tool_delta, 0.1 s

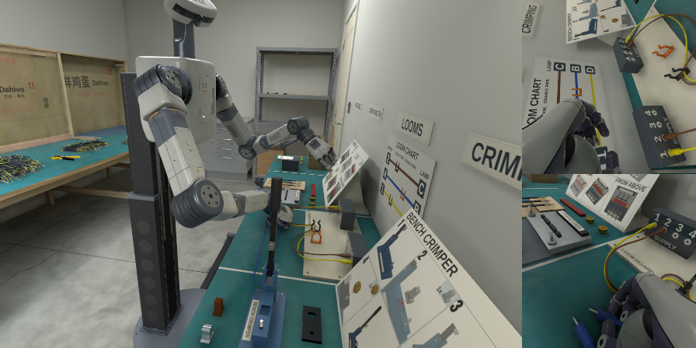R 83 534 1005, -18 89 41, 92 0 40, 0, tips 17 35 105, 19 57 107, 7 45 65, -10 42 58, -22 41 53. L 284 315 1058, 60 79 11, -18 0 98, 11, tips 18 -28 107, 18 -65 108, 6 -44 74, -10 -40 66, -22 -39 60. Base. Camera 1333, 1 31 95, 100 -4 0

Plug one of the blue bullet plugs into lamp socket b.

R503500483497501504499t501505498i501494497m500500498r500501498l500501499 L500500500500500500499t500500500i500500500m500500500r500500500l500500500 B500500500
